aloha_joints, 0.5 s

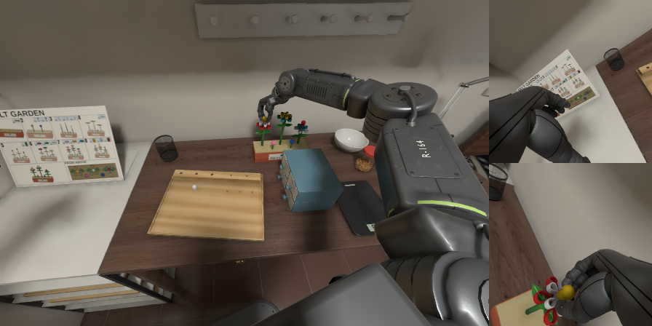R joints 101 45 -112 60 105 -44 -1, 687 -330 201, 0 0 -100, 97 25 0, 15, tips 13 25 104, 19 54 105, 5 50 105, -8 34 56, -18 33 50. L joints 157 77 -134 119 88 -74 40, 459 336 353, 0 0 -100, -100 0 0, 81, tips 13 10 103, 18 -89 104, 3 -90 105, -11 -90 102, -24 -88 86. Torso joints 671. Base. Head -21 46. Camera 129 -28 592, 65 -25 -72, -35 -93 0
[2.732, 1.347, -2.331, 2.079, 1.543, -1.295, 0.694, 1.00, 0.013, 0.010, 0.103, 0.018, -0.089, 0.104, 0.003, -0.090, 0.105, -0.011, -0.090, 0.102, -0.024, -0.088, 0.086, 1.761, 0.777, -1.954, 1.054, 1.831, -0.776, -0.025, 0.18, 0.013, 0.025, 0.104, 0.019, 0.054, 0.105, 0.005, 0.050, 0.105, -0.008, 0.034, 0.056, -0.018, 0.033, 0.050, 0.671, 0.000, 0.000, 0.000, -0.363, 0.800]

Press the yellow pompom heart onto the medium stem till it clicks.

[2.732, 1.347, -2.331, 2.078, 1.543, -1.294, 0.694, 1.00, 0.013, 0.010, 0.103, 0.018, -0.089, 0.104, 0.003, -0.090, 0.105, -0.011, -0.090, 0.102, -0.024, -0.088, 0.086, 1.761, 0.776, -1.954, 1.053, 1.831, -0.776, -0.026, 0.00, 0.013, 0.030, 0.104, 0.020, 0.050, 0.105, 0.005, 0.046, 0.105, -0.008, 0.034, 0.056, -0.018, 0.033, 0.050, 0.671, 0.000, 0.000, 0.000, -0.363, 0.800]
